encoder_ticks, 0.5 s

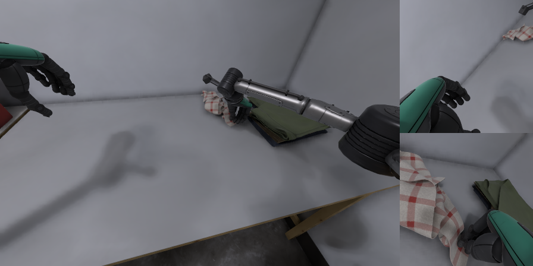R joints 103 35 -88 74 48 -89 94, 704 -255 16, 2 0 -100, 61 -80 1, 0, tips 13 56 120, 22 50 126, 3 47 125, -12 47 122, -27 49 109. L joints 81 65 -35 120 70 -81 31, 560 230 208, 17 -5 -98, -95 26 -18, 52, tips 15 -13 125, 21 -80 126, 4 -80 126, -12 -81 122, -28 -83 109. Torso joints 112. Base. Head -10 24. Camera 229 -16 385, 73 -16 -67, -16 -98 5
3217,2448,1046,2895,2597,1037,3112,0,13,56,120,22,50,126,3,47,125,-12,47,122,-27,49,109,2972,2791,1646,3415,2839,1129,2396,52,15,-13,125,21,-80,126,4,-80,126,-12,-81,122,-28,-83,109,112,0,0,2048,1934,2320

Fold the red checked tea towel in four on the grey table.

3220,2461,1049,2914,2598,1044,3093,0,16,47,120,21,56,125,4,58,125,-13,64,123,-30,66,111,2972,2791,1646,3415,2840,1129,2396,52,15,-13,125,21,-80,126,4,-81,125,-12,-81,122,-28,-82,109,112,0,0,2048,1934,2320
